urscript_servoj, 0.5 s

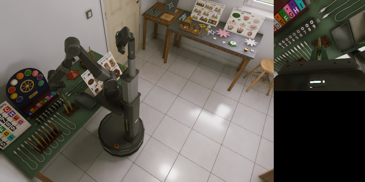R joints -48 35 99 0 46 74, 396 276 196, 0 0 -100, -44 -90 0, 11. Torso joints 506. Base. Camera -686 750 1469, 33 -53 -78, -84 -54 1
servoj([-0.8321, 0.6111, 1.7307, 0.0086, 0.7983, 1.2836])
rq_move(230)
set_torso([0.506])
set_base([0.000, 0.000, 0.0000])

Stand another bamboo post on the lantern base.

servoj([-0.4963, 0.6019, 1.7205, -0.0011, 0.8198, 0.9543])
rq_move(254)
set_base([0.000, 0.000, 0.0001])
